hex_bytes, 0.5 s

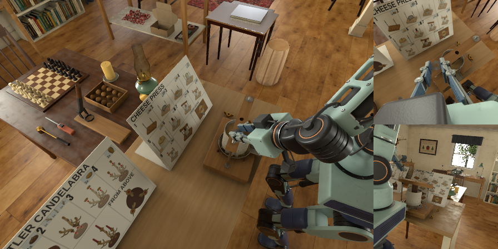R 143 532 361, -31 75 58, 75 -17 63, 25. Base. Camera 833, -3 80 59, 100 3 0

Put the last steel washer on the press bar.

6FF7A9962800800800DCA800800800
